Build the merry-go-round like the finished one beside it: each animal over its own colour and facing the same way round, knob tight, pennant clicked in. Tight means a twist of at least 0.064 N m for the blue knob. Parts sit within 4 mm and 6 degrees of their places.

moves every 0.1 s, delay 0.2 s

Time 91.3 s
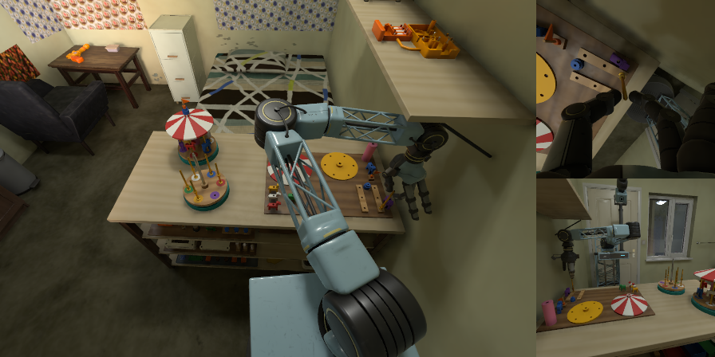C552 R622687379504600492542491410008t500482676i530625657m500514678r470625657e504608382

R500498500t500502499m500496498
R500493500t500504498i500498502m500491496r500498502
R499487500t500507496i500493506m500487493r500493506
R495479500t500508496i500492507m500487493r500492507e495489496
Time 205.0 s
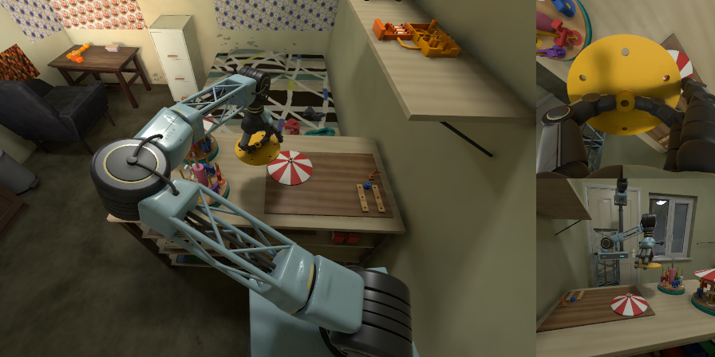C552 R483663416501600501573498569023t500475657i530597675m500521660r470597675e439581307

R444480486e493496473
R443480487e494497476
R443482486e495498479
R445484487e496500482
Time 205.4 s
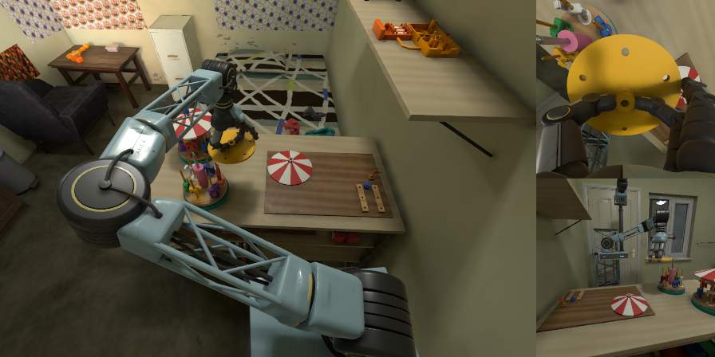C552 R458655410502600501571498571023t500475657i530597675m500521660r470597675e436580295

R450490488e496502486
R457497490e496504489
R469507492e496507493
R481514495e496509496
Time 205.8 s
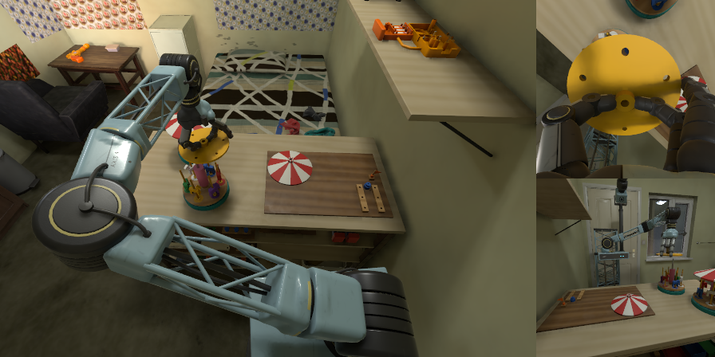C552 R436649405502600501571498571023t500475657i530597675m500521660r470597675e434581288

R492513499
R498508500
R501504500500500501500
R501502500
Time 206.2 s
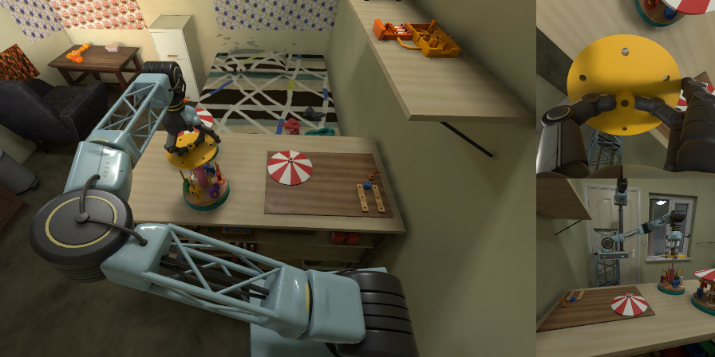C552 R428654403502600501571498571023t500475657i530597675m500521660r470597675e433584287

R500501500
hold
hold
R501499500
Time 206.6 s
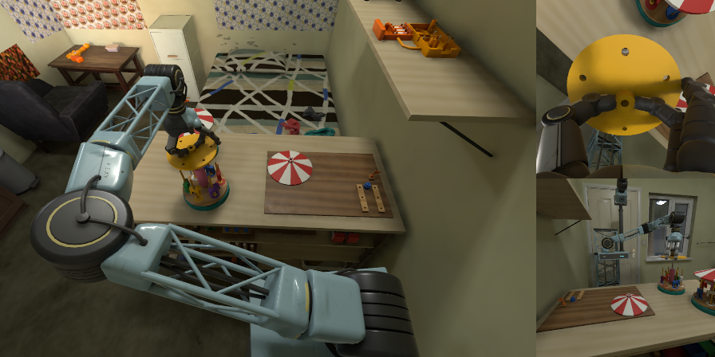C552 R428655403501600501571499571023t500475657i530597675m500521660r470597675e433584287

hold
R501501501500501501500
R501502502501502501500
R501504502
R501504501
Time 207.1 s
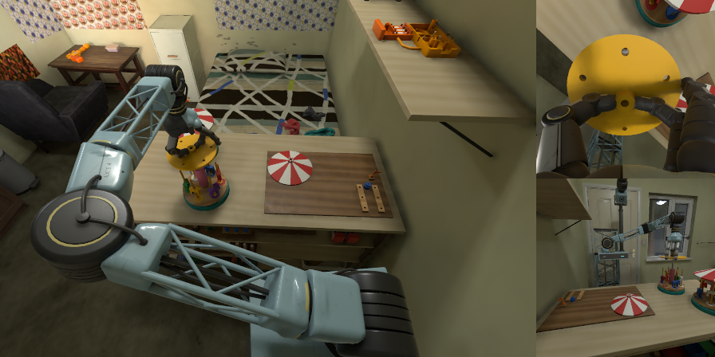C552 R428656403500600501572499570023t500475657i530597675m500521660r470597675e433584287

R501505500
R500505500
R500505500
R500505500
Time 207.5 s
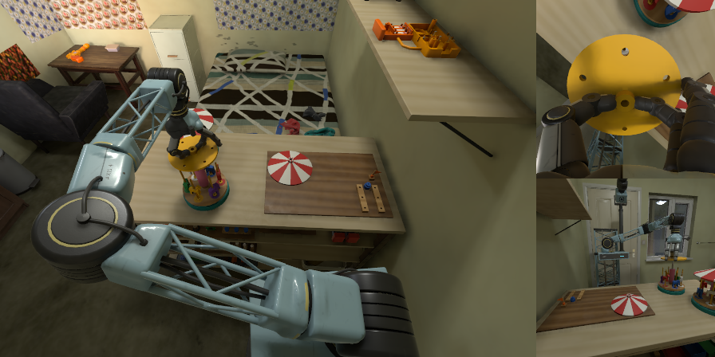C552 R428658404500600502572499570023t500475657i530597675m500521660r470597675e432585287

R501505500e498506500
R500505499
R500506500
R501499500
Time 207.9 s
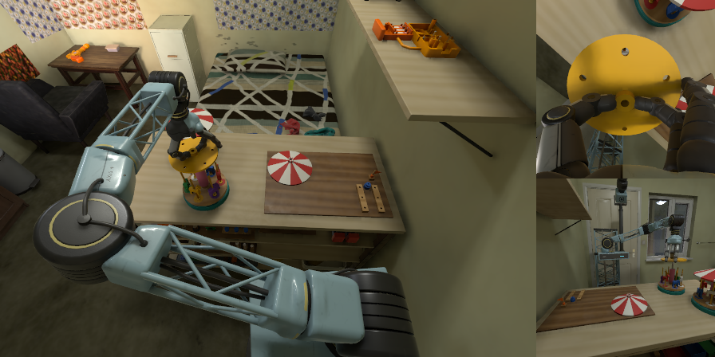C552 R428660404500600502572499570023t500475657i530597675m500521660r470597675e432587287

hold
hold
hold
hold
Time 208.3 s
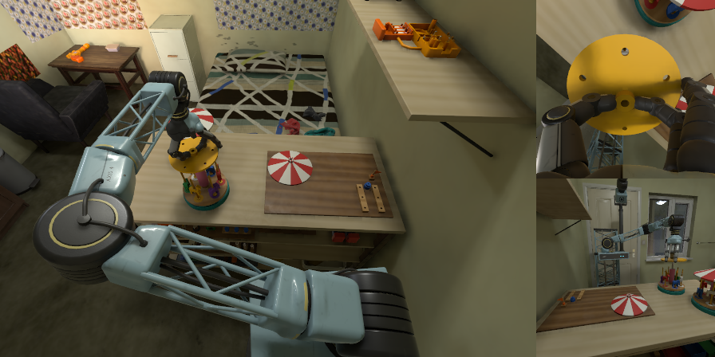C552 R428660404500600502572499570023t500475657i530597675m500521660r470596675e432586287

R500500500
hold
R500500501
R500501502
R500501501
R499500499
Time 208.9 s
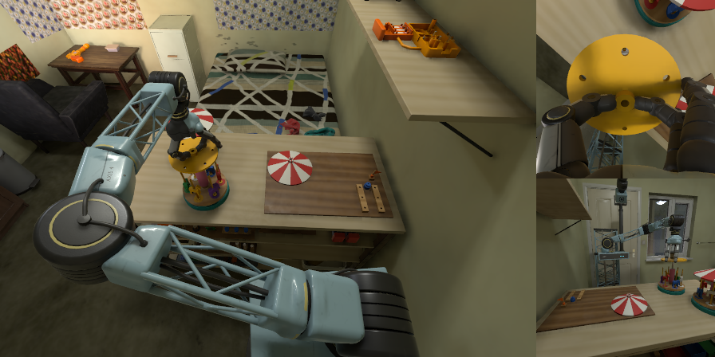C552 R428660404500600502572499570023t500475657i530597675m500521660r470596675e432586287

hold
R500500498
R502500498
hold
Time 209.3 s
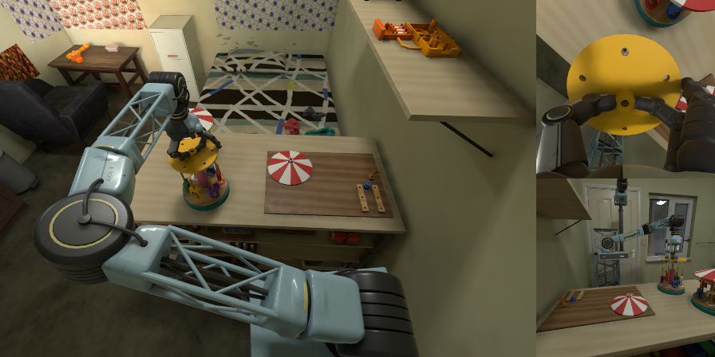C552 R428660404500600502572499570023t500475657i530597675m500521660r470596675e432586287

R503500499
R503500500
R503500501
R502500502
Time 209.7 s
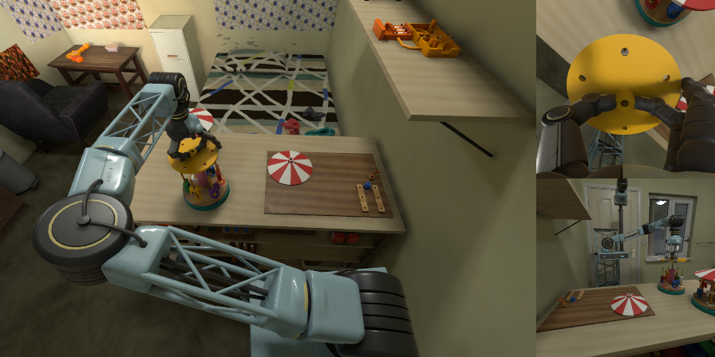C552 R428660403500600502572499570023t500475657i530597675m500521660r470596675e432586287

R501500502
hold
R501502500
R501504499
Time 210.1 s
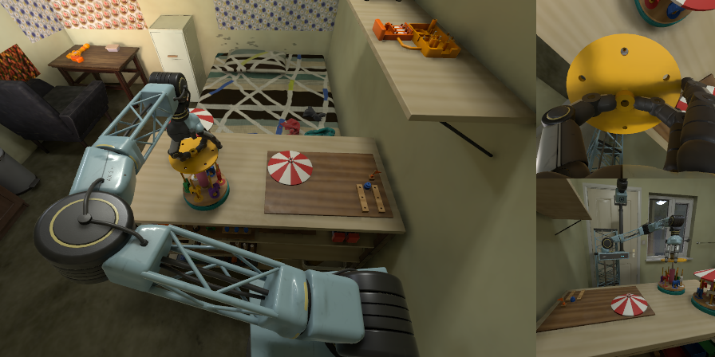C552 R428661404500600502572499570023t500475657i530597675m500521660r470596675e432586287

R501506499
R501505500
R501505500
R501505500e498506500
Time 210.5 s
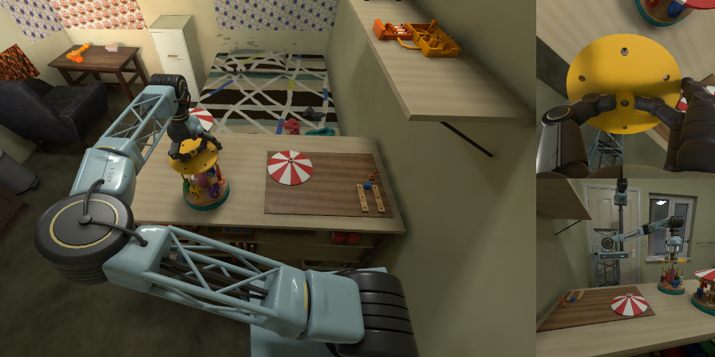C552 R428663403500600502572499570023t500475657i530597675m500521660r470596675e432587287

R501505500
R501505500
R501504500
R500504500
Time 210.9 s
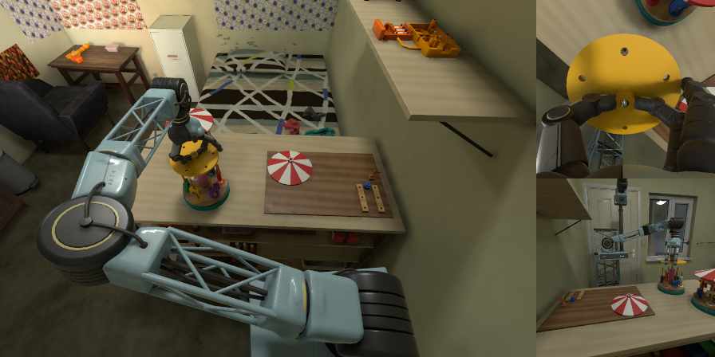C552 R428665404500600502572498570023t500475657i530597675m500521660r470596675e431589287

R500505500
R500505500
R500505500
R501505500
